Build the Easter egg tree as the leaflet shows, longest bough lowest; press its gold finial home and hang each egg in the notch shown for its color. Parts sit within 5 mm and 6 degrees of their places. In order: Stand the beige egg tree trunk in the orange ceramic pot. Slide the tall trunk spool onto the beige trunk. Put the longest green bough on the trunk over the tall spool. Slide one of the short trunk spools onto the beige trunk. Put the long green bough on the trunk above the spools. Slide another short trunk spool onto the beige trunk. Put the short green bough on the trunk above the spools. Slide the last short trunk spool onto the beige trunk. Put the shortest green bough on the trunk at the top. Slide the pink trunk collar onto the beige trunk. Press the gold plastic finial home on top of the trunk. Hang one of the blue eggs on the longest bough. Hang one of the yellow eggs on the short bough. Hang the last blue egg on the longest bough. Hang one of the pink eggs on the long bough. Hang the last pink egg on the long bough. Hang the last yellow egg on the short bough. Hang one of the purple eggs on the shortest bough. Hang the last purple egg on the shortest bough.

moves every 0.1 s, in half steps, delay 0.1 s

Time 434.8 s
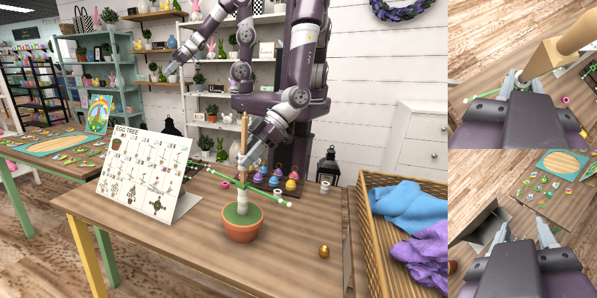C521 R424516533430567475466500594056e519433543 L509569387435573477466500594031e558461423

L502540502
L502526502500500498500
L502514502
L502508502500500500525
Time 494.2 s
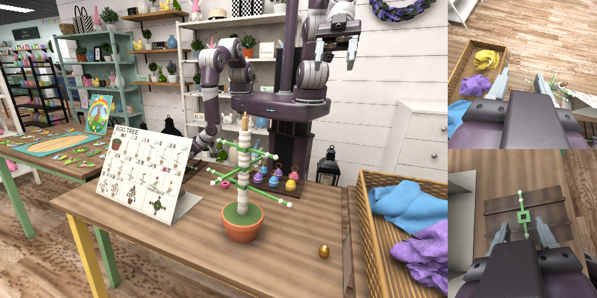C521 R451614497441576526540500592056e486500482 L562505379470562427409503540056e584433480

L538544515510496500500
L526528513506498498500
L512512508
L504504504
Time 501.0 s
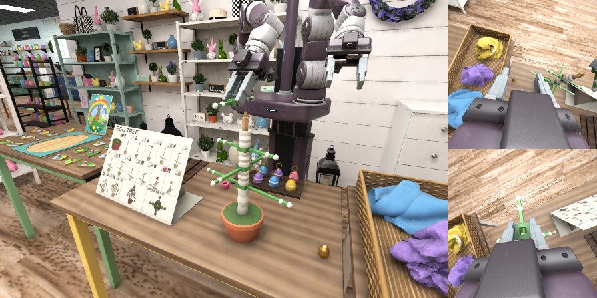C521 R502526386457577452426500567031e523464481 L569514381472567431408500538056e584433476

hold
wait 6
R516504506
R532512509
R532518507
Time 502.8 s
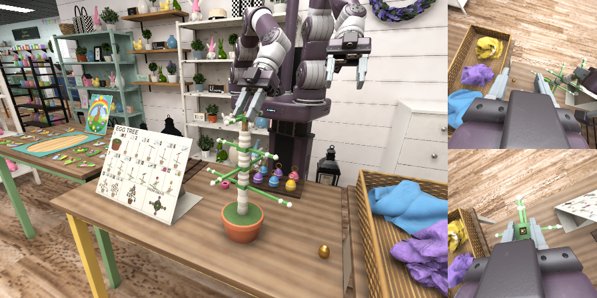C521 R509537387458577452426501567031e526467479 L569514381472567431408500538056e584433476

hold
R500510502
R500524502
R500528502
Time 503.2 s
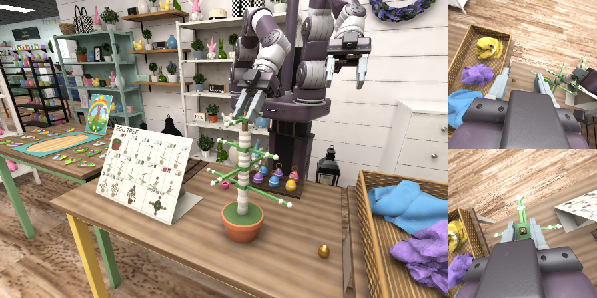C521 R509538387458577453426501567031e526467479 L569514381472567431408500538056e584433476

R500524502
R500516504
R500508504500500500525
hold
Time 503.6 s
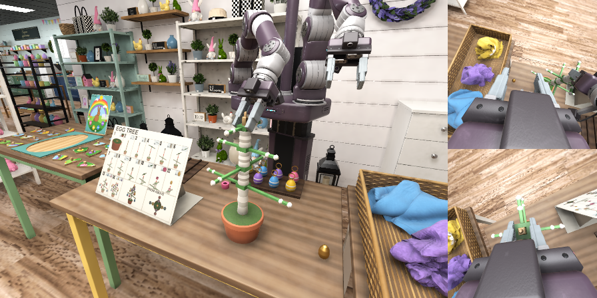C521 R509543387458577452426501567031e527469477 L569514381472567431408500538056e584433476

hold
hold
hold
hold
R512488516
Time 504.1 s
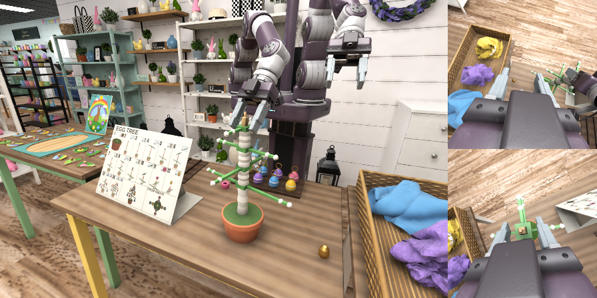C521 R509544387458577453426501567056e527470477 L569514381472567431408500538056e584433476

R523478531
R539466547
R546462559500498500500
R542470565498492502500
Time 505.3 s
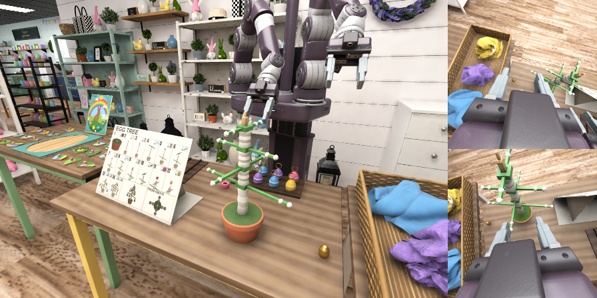C521 R521548422468572438411500546056e530451499 L569514381472567431408500538056e584433476

R465580547506486500500
R461580547506488502500
R459580547504486502500
R461580549504484500500e467548477
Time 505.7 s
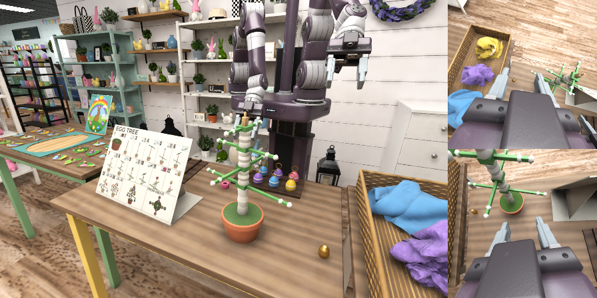C521 R513567432474574438407497536056e526459497 L569514381472567431408500538056e584433476

R463576549502482500500
R465576551502480500500
R467578553502480500500
R469578555502478498500
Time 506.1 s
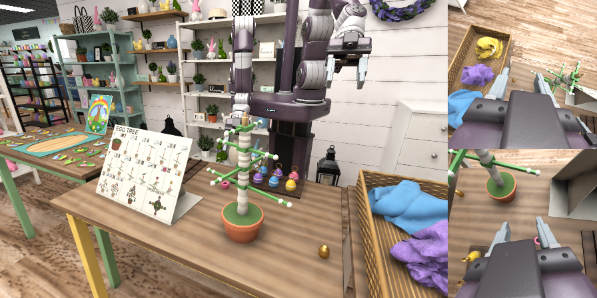C521 R505585443483575436403497522056e517471492 L569514381472567431408500538056e584433476

R472576557500478498500
R476578559500478498500
R479576555502478498500
R481568550502480498500
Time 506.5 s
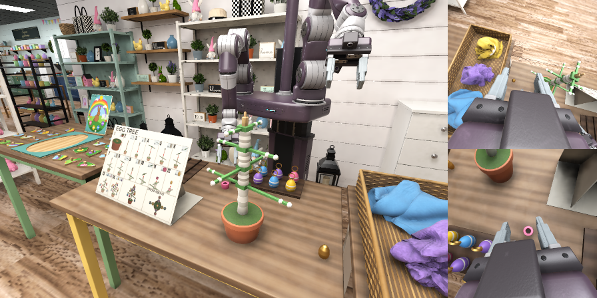C521 R500602456496576435400499506056e503487489 L569514381472567431408500538056e584433476

R485558542502482498500
R489542532502488500500
R493524520500494500500
R498510510
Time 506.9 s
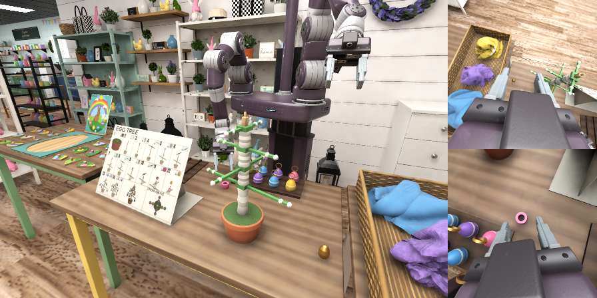C521 R497614463504576436400500494056e490501491 L569514381472567431408500538056e584433476

hold
hold
R500498502
hold
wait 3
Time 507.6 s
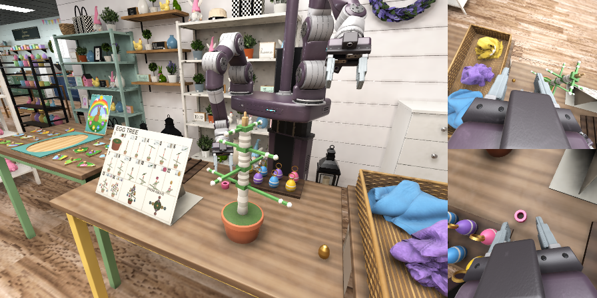C521 R497615464504576436400500494056e488502492 L569514381472567431408500538056e584433476

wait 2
R504512488
R509526474
R509536466
R507538464
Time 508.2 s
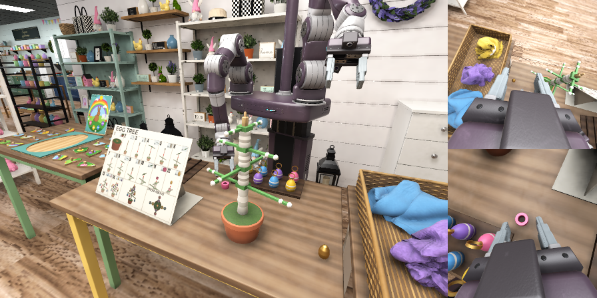C521 R498619460504576436400500494056e490505490 L569514381472567431408500538056e584433476

R505532474
R502522482
R502512490
R500506496
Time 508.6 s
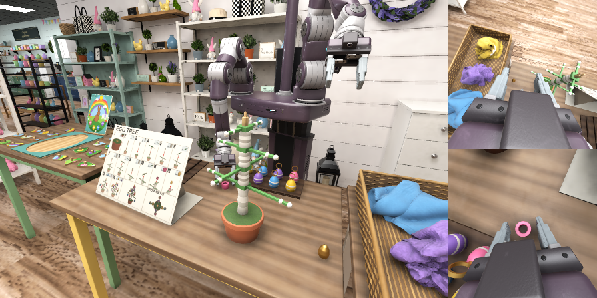C521 R499626454504576436400500493056e493512486 L569514381472567431408500538056e584433476

hold
hold
R500498502500498500460
R500498502500498500460
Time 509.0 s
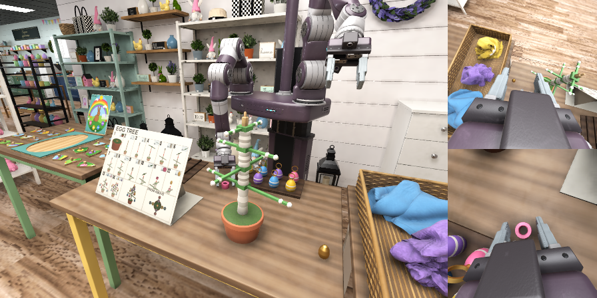C521 R499626454505577436400500493051e494513486 L569514381472567431408500538056e584433476

R500498500500500500464
hold
R500496502
R500478502
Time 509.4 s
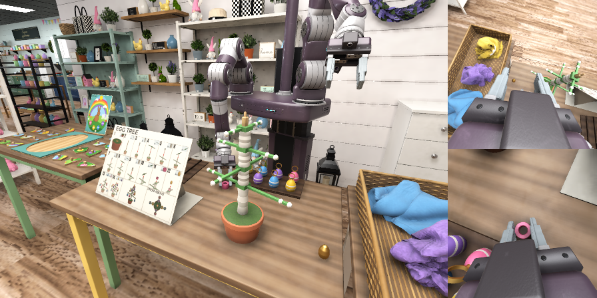C521 R499626454505577436400500493033e493513486 L569514381472567431408500538056e584433476

R500454500
R500430494
R500410484
R499404468500500498500
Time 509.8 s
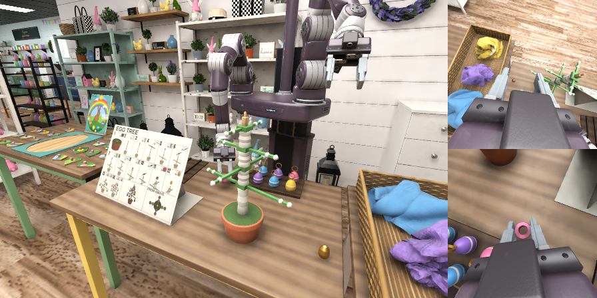C521 R498614453504577436400500493033e494503486 L569514381472567431408500538056e584433476

R495406456
R495406448502500498500
R495406444
R495408444500500498500
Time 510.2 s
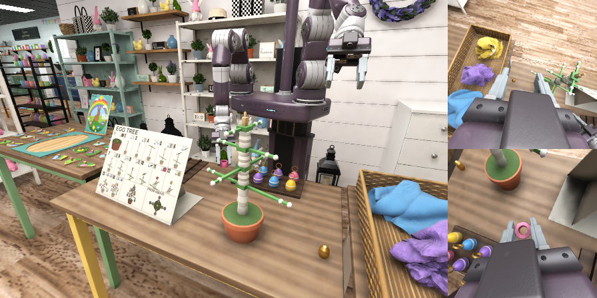C521 R497593442505577437400501494033e498483489 L569514381472567431408500538056e584433476

R495408444500500496500
R497410444500502498500
R499410444
R501408444498504500500
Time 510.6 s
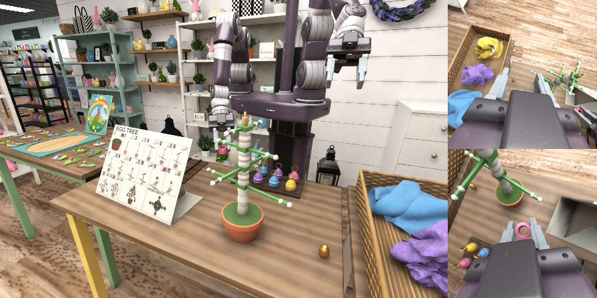C521 R496574430505577437400502495033e502467493 L569514381472567431408500538056e584433476

R503408444496508500500
R505408444496510500500
R509408444494512502500
R509408446492516504500
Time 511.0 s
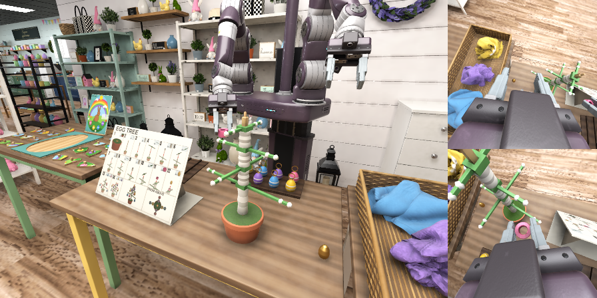C521 R497554417501576435400502501033e506456496 L569514381472567431408500538056e584433476

R511408444492518504500
R516410442492518504500
R520414441492518506500
R524422439496516504500
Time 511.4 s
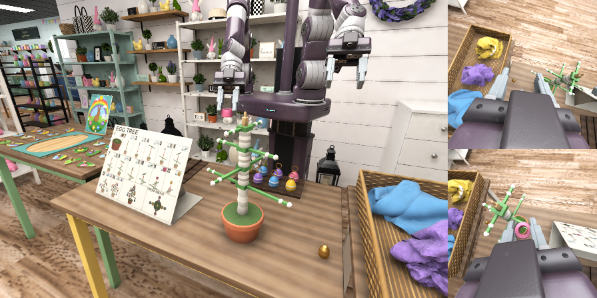C521 R500534403489572432401499515033e513450498 L569514381472567431408500538056e584433476

R528438437500512502500
R532464439504504498500
R533484445508496494500
R529498461508494494500
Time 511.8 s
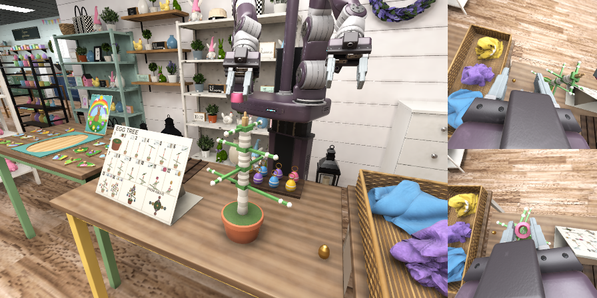C521 R507523389484574434402498521032e517452492 L569514381472567431408500538056e584433476

R521504477506494494500
R508502490
hold
hold
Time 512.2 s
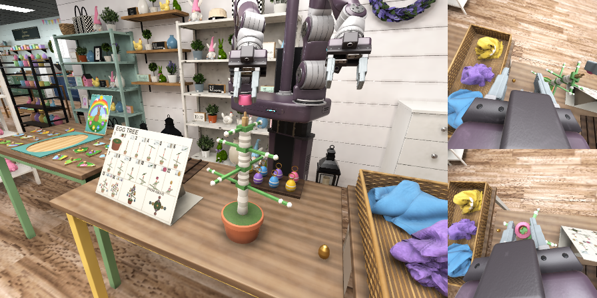C521 R510524384489577437402500518032e518457486 L569514381472567431408500538056e584433476

R500498504
hold
hold
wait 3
R500508512
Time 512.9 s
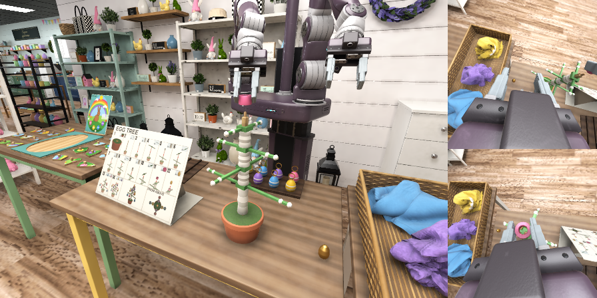C521 R510524384488577437402500518032e518457486 L569514381472567431408500538056e584433476

R502520518
R502524516
R502524510
R500524506
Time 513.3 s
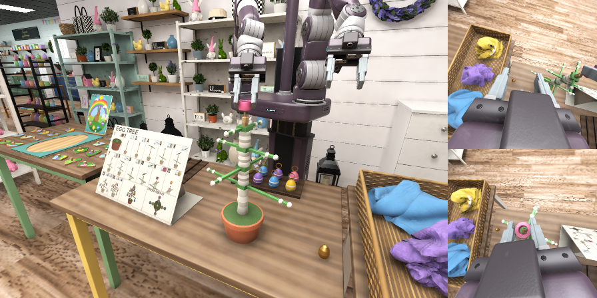C521 R511529386488577437402500518032e518457487 L569514381472567431408500538056e584433476

R500522504
R500520502
R500516502
R500508504
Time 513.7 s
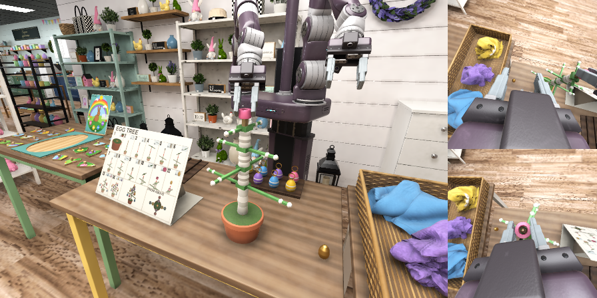C521 R511534386489577437402500518032e518459486 L569514381472567431408500538056e584433476

hold
hold
hold
R500506502
R498512502
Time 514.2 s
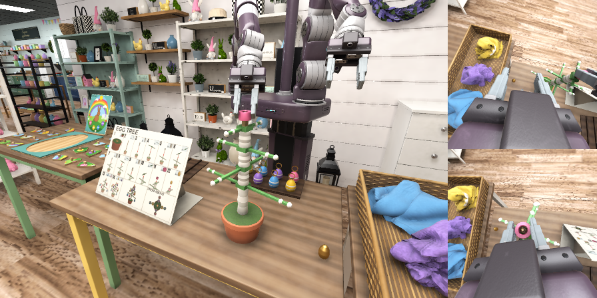C521 R511535386489577437402500518032e518459485 L569514381472567431408500538056e584433476

R498512502
R500510504
R500508504
R500506504500500500524
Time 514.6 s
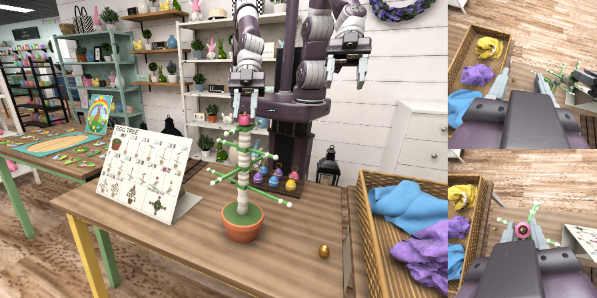C521 R511538386489577437402500518032e518460484 L569514381472567431408500538056e584433476

hold
hold
hold
hold
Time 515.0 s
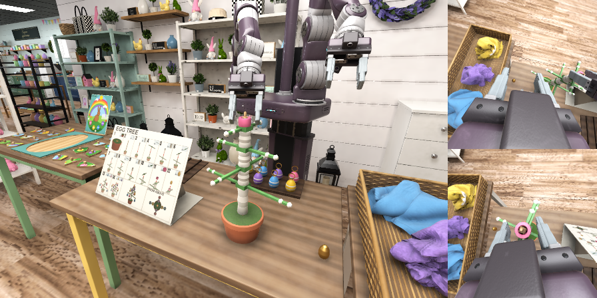C521 R511539386489577437402500518056e518461484 L569514381472567431408500538056e584433476

hold
R503488520 L502518494504498500500
R507476542 L504540484506498500500
R508464562 L507564474508498500500e504514422
R506456574500502500500 L509586468510498500500
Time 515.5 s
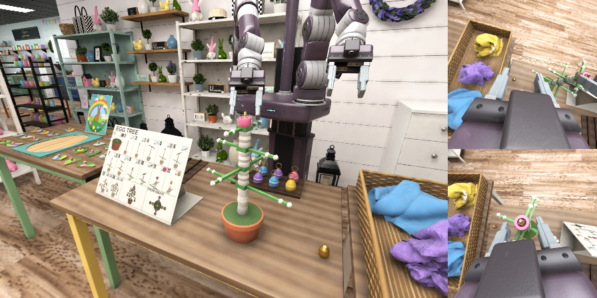C521 R511536392489577437402500518056e518457488 L570521378472569433407499538056e584433470

R492458570498506500500 L507598472508494500500
R472464557498508502500 L505600478508492500500
R450466557496514502500 L502602488506490498500
R432462562494518502500 L500606494504488498500
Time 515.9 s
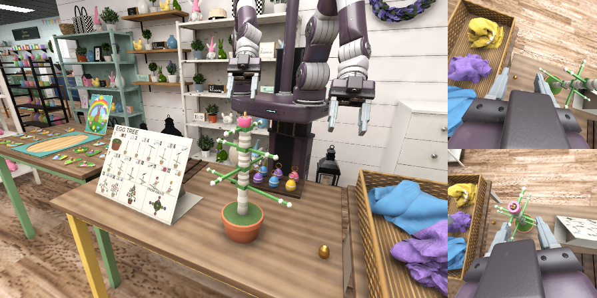C521 R508527406485575436403500523056e518448501 L571543372474574438406495533056e585440447

R422460568492518502500e484468562 L498604498502486498500
R420462572492518504500 L496604500502482498500
R420464572492518504500 L494604502500482498500
R418468574492518504500 L494606504500482496500
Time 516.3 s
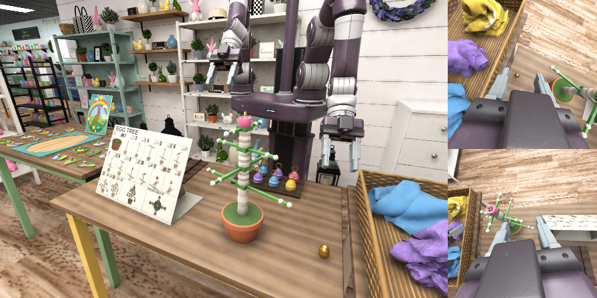C521 R491519421475571434406500535056e515441516 L570567370482576437403496522056e582454427

R418472574492516504500 L492606504500480496500
R418476574494514504500 L490604504500480496500
R418480578494514504500 L490604504500480496500
R420482578494514502500 L490600506498480498500
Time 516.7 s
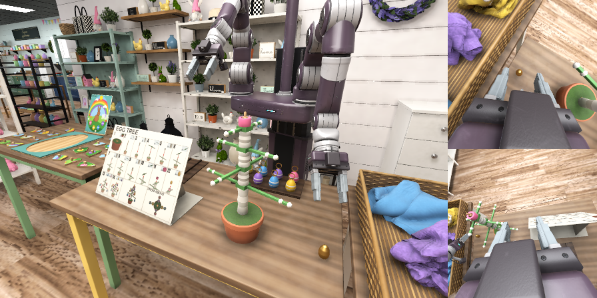C521 R474513437467566432411501545056e514439530 L568591370493577436400498508056e574475412

R422486580494512502500e501490520 L490590506498482498500e473596541
R422490584496514502500e505488528 L492578506500484498500
R422490590496516504500 L494560512500486498500
R426492592498516502500 L496536508500492498500
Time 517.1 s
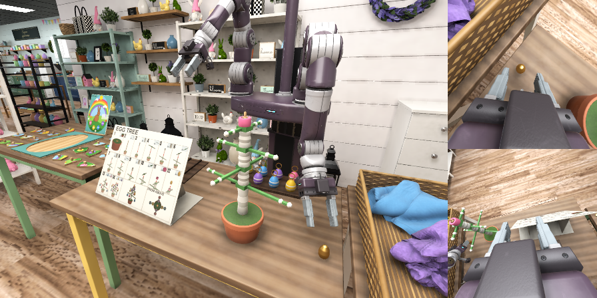C521 R457511454460563433415502553056e515436538 L566611371503577436400499495056e567496413

R430496592500518502500 L498516502
R434498592500522502500e506492512
R439500598502524500500 L500498502
R443500605502524500500
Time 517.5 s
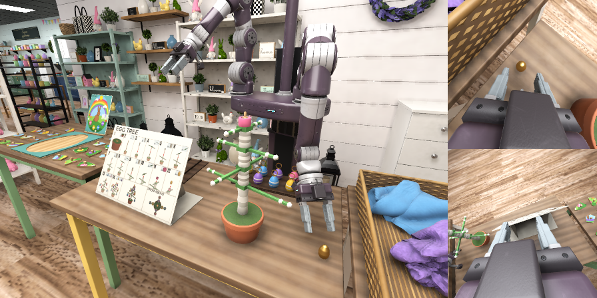C521 R442511474451562438423502564056e517435542 L565614371505577436400500493056e564501413

R449502607502526500500
R455504607504528498500
R461506611506530498500
R467506613504532498500
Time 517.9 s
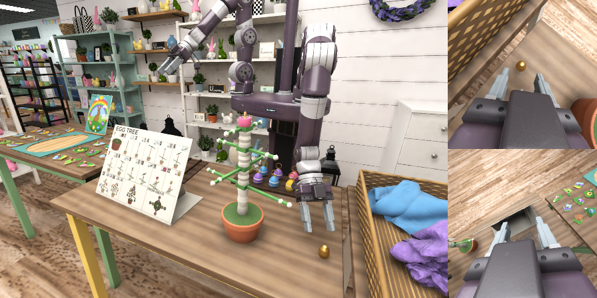C521 R432512497441563450436502577056e518434543 L565614371505577436400500493056e564501413

R473508613504532498500
R475508613506532498500
R481508606504530498500
R486508590504526498500
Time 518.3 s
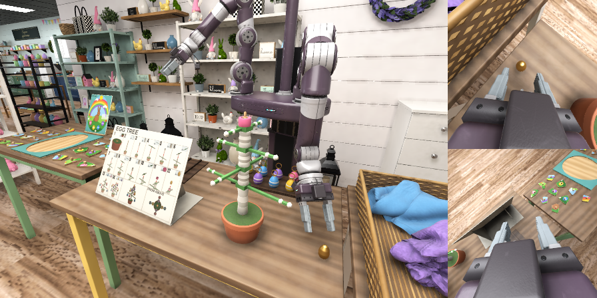C521 R426514521433566465455501589056e520434543 L565614371505577436400500493056e564501413

R490506566502520498500
R493502542502512498500
R497500522
R500498508502504500500
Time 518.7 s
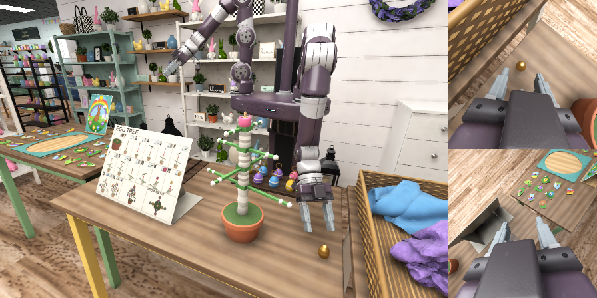C521 R424515533431567474465501594056e519434543 L565614371505577436400500493056e564501413

hold
hold
hold
hold
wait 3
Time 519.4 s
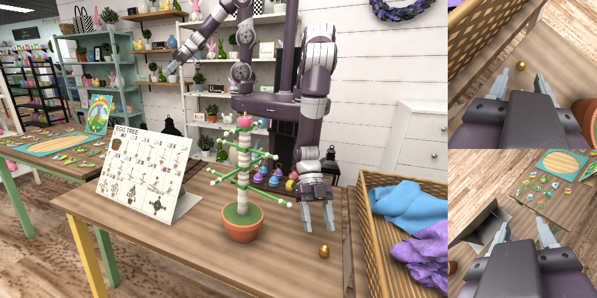C521 R424515533430567475467500594056e519434543 L565614371505577436400500493056e564501413

L504512488
L507526474
L507536464
L505540460
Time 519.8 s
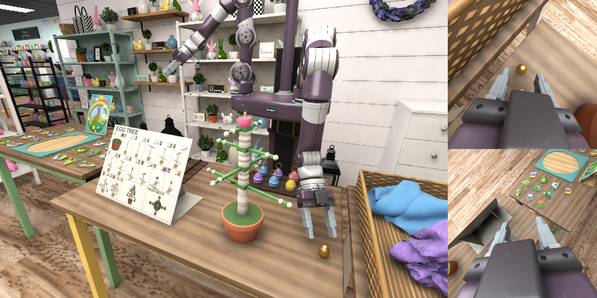C521 R424515533430567475467500594056e519434543 L566618367505577436400500493056e565504412

L505534470
L503522480
L500512488
L500506496
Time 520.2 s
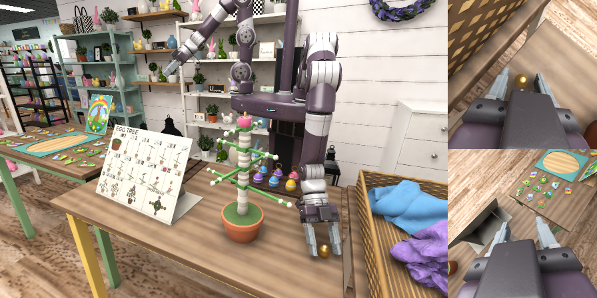C521 R424515533430567475467500594056e519434543 L567625360505577436400500493056e567512409

hold
hold
L502498500500500500460
L502498500500500500460
L500498502500500500460
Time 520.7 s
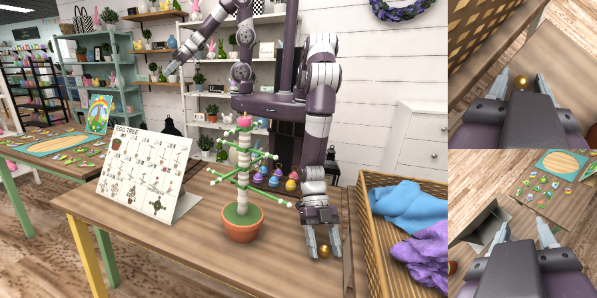C521 R424515533430567475467500594056e519434543 L567626360505577436400500493047e567514409

L500498502500500500490
L500494502500500500490
L500478502500500500490
L500454502
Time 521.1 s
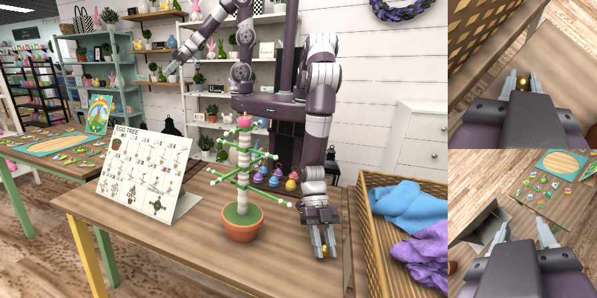C521 R424515533430567475467500594056e519434543 L567626360505577436400500493027e567513409

L496426502500502500500
L492406500502504500500
L484398500506506498500
L476396499508508496500
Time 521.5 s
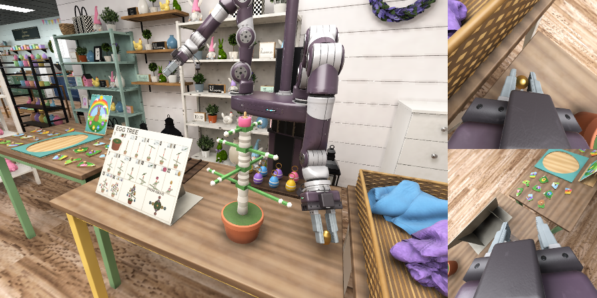C521 R424515533430567476467500594056e519434543 L566611360503577436400500495027e567499411

L470398499508510494500
L466400501508512494500
L464400501506514496500
L462400501504516496500
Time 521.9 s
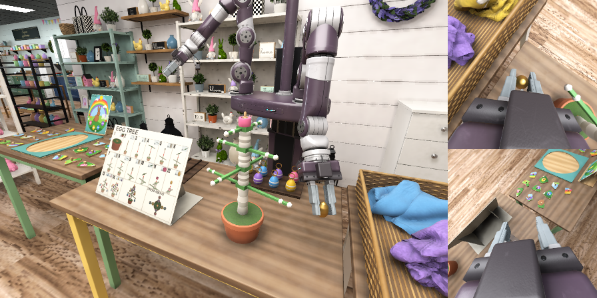C521 R424515533430567476467500594056e520434543 L560588360502581441400504502027e566477418

L458400503504518496500
L452400503502520498500
L448402503500524500500
L446404507498528500500
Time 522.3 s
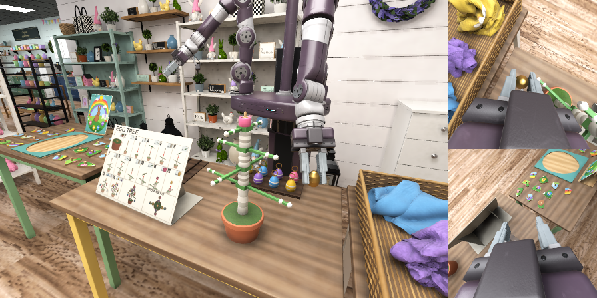C521 R424515533430567476467500594056e520434543 L550566361496582443401506516027e565459427

L442404508496530502500
L440406512496532506500
L440408516496534508500
L437412520496536508500
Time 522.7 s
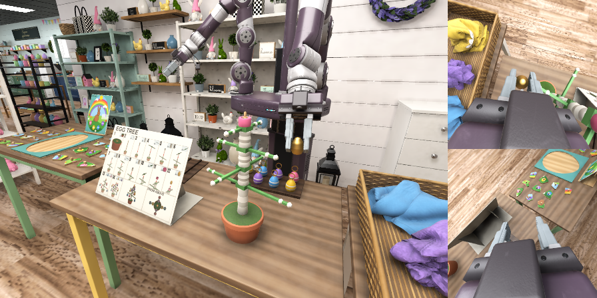C521 R424515533430567475467500594056e519434543 L538546363482580443407506537027e567447437

L437422526498538508500
L437432534500538508500
L437444542500538508500
L439458548500536506500
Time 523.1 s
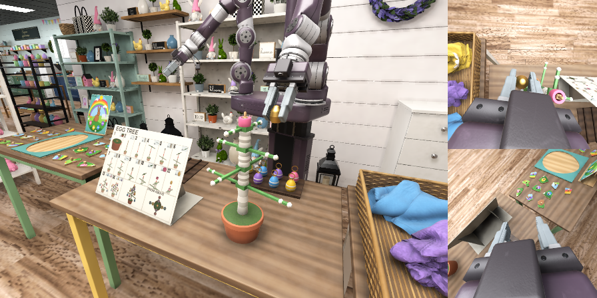C521 R424515533430567475467500594056e519434543 L524529369463577449421503561027e570441447

L445474551502534504500
L453488549502530502500
L467496539502522502500
L479496525502514502500
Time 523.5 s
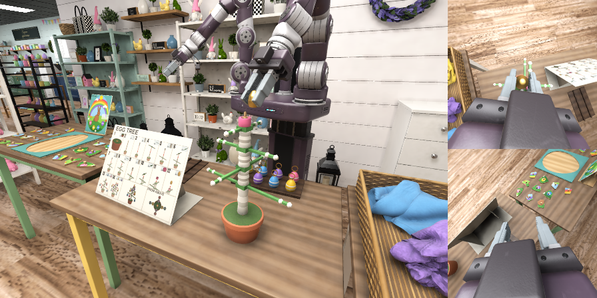C521 R424515533430567475467500594056e519434543 L513524379450577460438501578027e570440452

L490498512
L498498504500502500500
hold
hold
